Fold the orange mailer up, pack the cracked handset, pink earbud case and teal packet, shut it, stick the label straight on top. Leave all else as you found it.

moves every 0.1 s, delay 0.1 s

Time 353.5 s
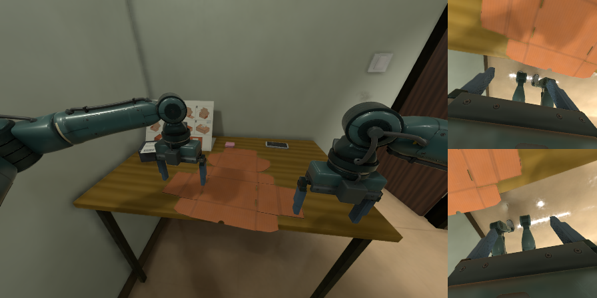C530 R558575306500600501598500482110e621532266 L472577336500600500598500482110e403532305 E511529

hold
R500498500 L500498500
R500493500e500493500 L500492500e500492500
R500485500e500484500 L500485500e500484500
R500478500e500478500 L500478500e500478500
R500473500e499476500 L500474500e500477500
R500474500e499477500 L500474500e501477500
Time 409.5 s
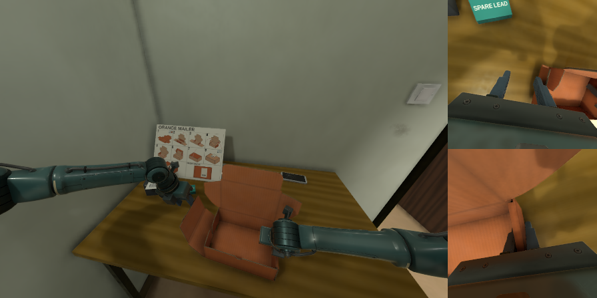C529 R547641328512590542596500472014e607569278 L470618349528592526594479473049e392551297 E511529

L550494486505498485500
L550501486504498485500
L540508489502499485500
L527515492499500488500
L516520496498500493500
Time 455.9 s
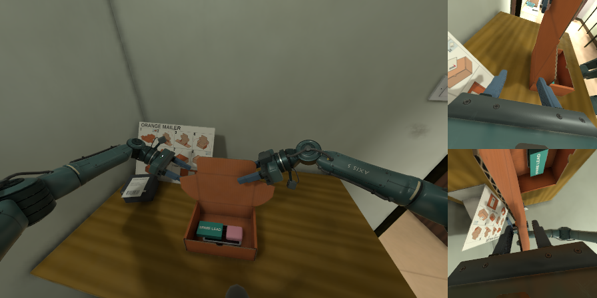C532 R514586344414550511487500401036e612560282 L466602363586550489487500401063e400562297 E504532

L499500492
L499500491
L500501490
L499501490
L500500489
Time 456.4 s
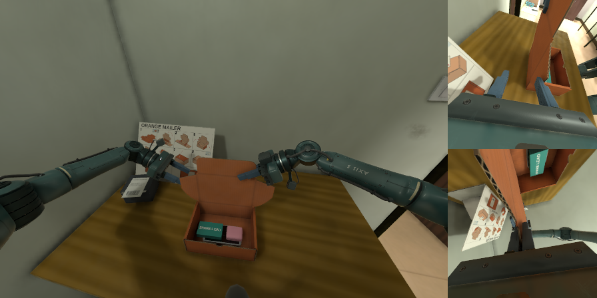C532 R514586344414550511487500401003e612561282 L465602358586550489487500401055e396562293 E504532

L502500483
L506500477
L511501474
L517501476
L524501481e496498497
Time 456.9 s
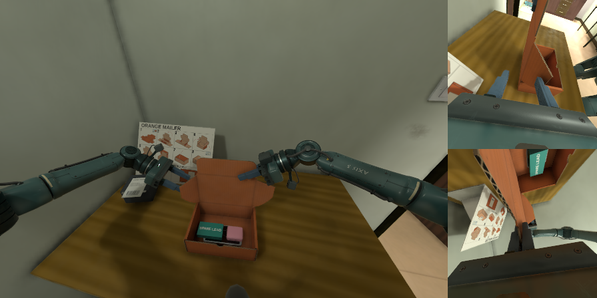C532 R514586344414550511488500401003e612561283 L469602348586550489488500401055e389562287 E504532

L530501486
L535500491
L535500496
L524500498
L509500500
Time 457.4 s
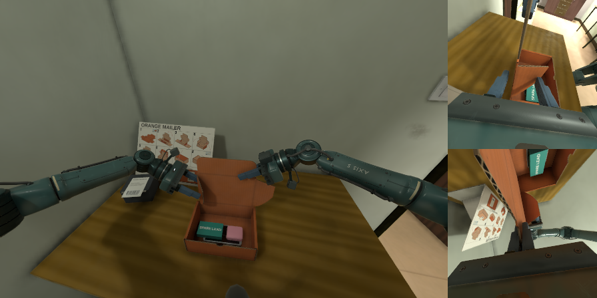C532 R514586344414550511487500401003e612560282 L485602343586550489487500401055e392562290 E504532

hold
hold
L505500503500500500460
L510500505500500500460
L512499505500500500460
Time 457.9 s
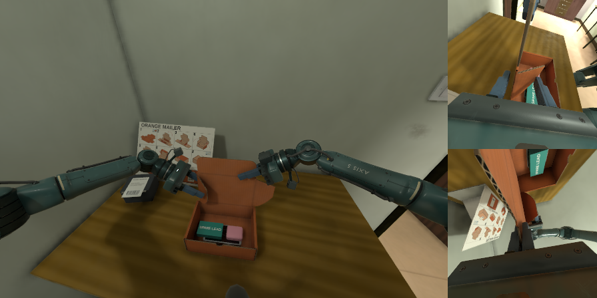C532 R514586344414550512486500401003e612560282 L487602344586550488487500401041e394563291 E504532

L511499505500499500460
R500500499500499500500 L507499504
L503500503
hold
hold
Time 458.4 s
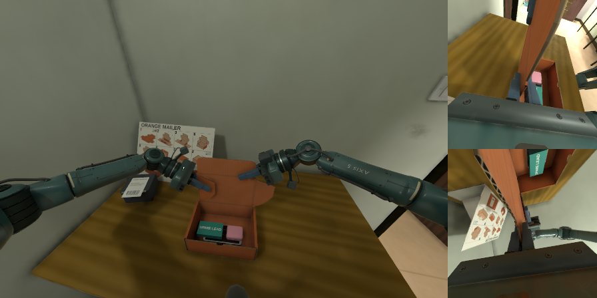C532 R514586344414550511488500401003e612561282 L490602345586550488487500401009e396563293 E504532

hold
R500499500500501500540
R504498500500501500540
R521496498500500500540
R538493496500500500538
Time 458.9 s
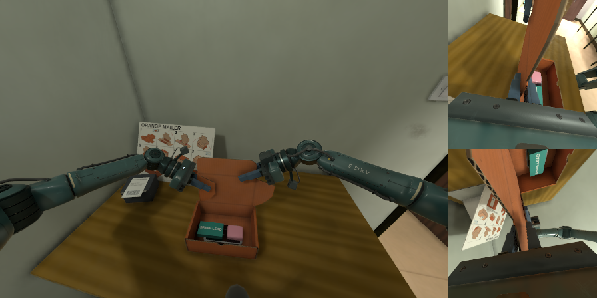C532 R517585344414550511487500401027e614560281 L490602345586550489487500401009e396563293 E504532

R549491496
R549491499
R542495514
R532503528
R521520529
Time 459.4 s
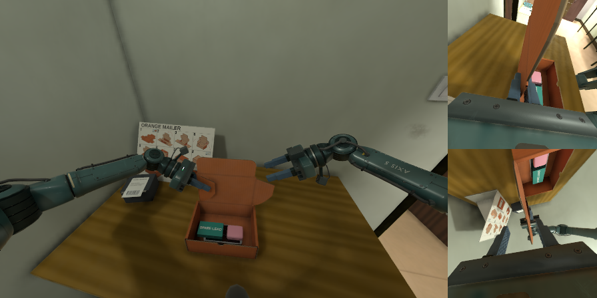C532 R539582348414550511487500401056e619559275 L490602345586550489487500401009e396563293 E504532

R512536520
R507548508
R503547499e496516498
R500530489
R497510481
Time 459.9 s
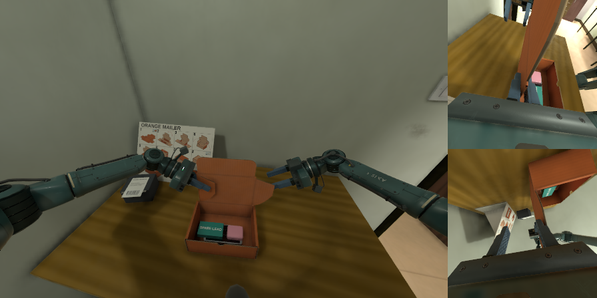C532 R543602352414550511487500401056e616567275 L490602345586550489487500401009e396563293 E504532

R494501475
R489501474
R483501477
R478500481
R472500487
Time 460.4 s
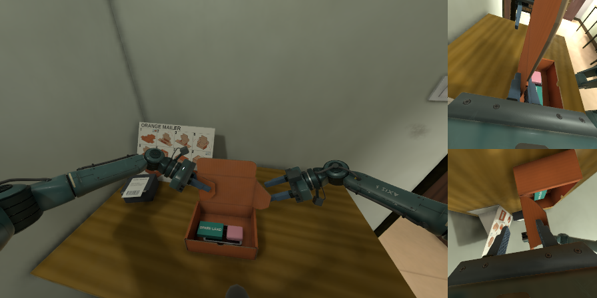C532 R536602341414550512486500401055e621567269 L490602345586550488486500401009e396563293 E504532

R467500493
R464500500
R464500504
R475499505
hold
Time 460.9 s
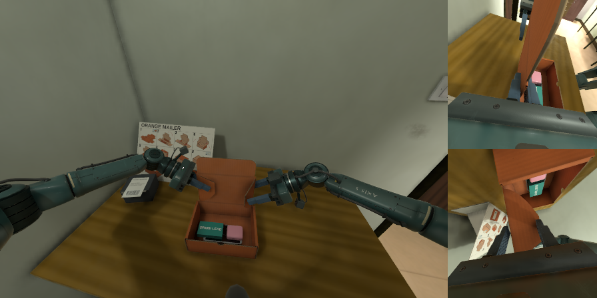C532 R520602339414550511487500401056e616568276 L490602346586550489487500401009e396563293 E504532

hold
hold
hold
R496500504500500500460
R491500507500500500460
R486500508500500500460
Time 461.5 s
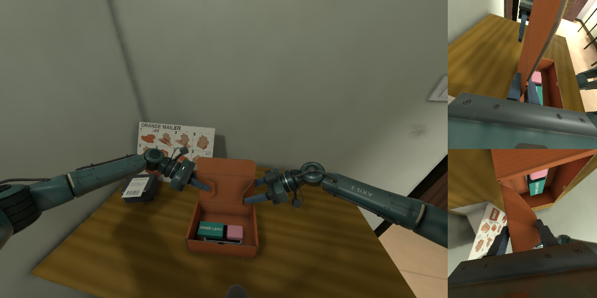C532 R519602341414550511487500401050e614568278 L490602346586550489488500401008e396563293 E504532

R485500508500500500460e489499512
R490500506500500500464e493497508
hold
hold
R499500500
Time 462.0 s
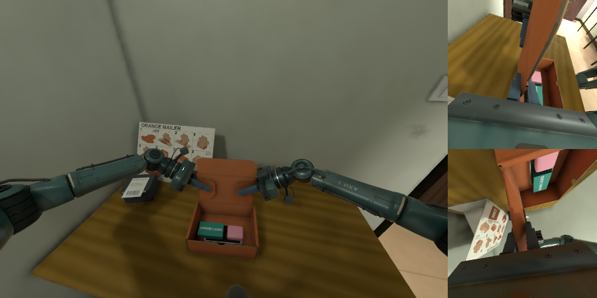C532 R514602343414550510488500401011e611568281 L490603345586550488486500401009e396563293 E504532

L500500501500499500500
hold
L501500500500499500540
L501500500500499500540
L501500500500499500540
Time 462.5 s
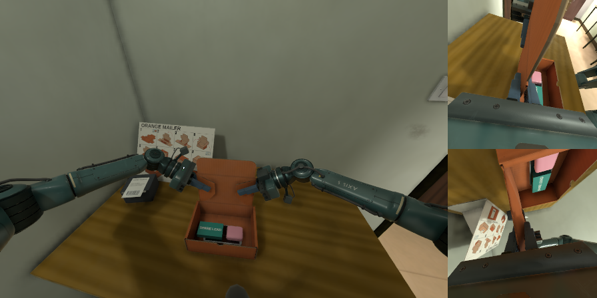C532 R514602343414550510488500401010e611568281 L490603345586550488486500401015e396563293 E504532

L500501501500499500540
hold
L500500500
hold
hold
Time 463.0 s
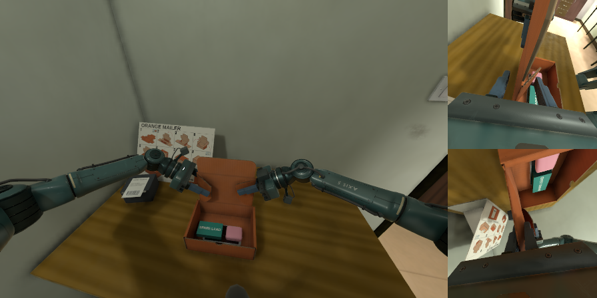C532 R514602343414550511488500401010e611568281 L490603345586550489487500401060e396564293 E504532

L496500501
L475499503e490495493
L454497508e484492488
L451490518
L465483528500500501500
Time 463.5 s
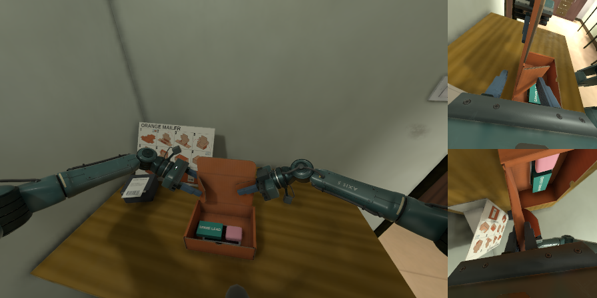C532 R514602344414550511488500401010e611568281 L478602348586550489488500401060e392561290 E504532

L490476537501501504500
L511473539501501509500
L526476525502500518500
L532479508503500526500e525461521
Re500499501 L533482497504500530500e526455518
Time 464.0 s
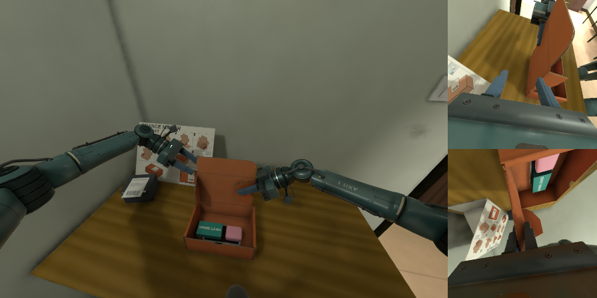C532 R514602343414550511488500401010e611568281 L478590363575565490487500401060e404550302 E504532

L532482496505500531500e534454518
L531482496505500532500
L530480496504500531500
L530480496504500531500
L532481496504500529500
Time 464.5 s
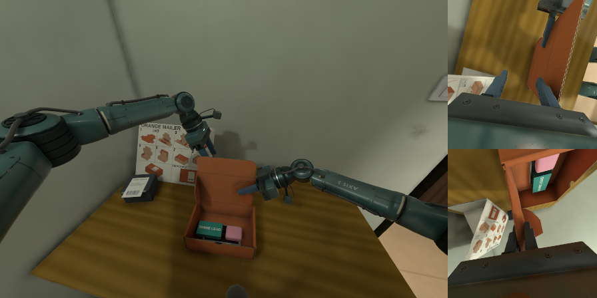C532 R514602344414550511488500401010e611568281 L494580361529596496487500401060e429528310 E504532

L542486492503500523500e571478501
L546493486502500514500e561487498
L530500475501500507500e525492497
L508504466e489492498
L496509467e475494499
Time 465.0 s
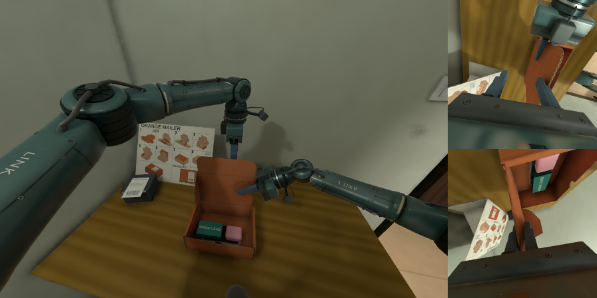C532 R514602343414550511488500401010e610568281 L512576353499600501487501401059e448521310 E504532

L496514471e480499500
R501500503 L498521477e486504501
L499526481e490507502
L500528486
L500527491
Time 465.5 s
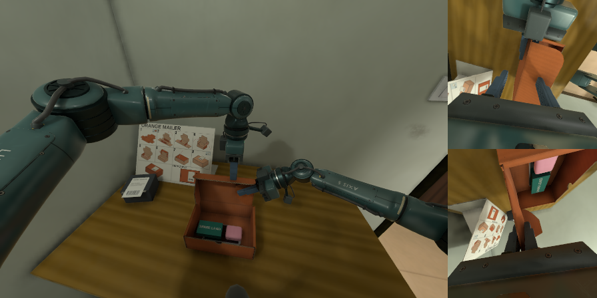C532 R514602343414551510489501401010e611568281 L510584341499600502487501401059e442522310 E504532

L500519495
hold
hold
hold
R501500500500503500510
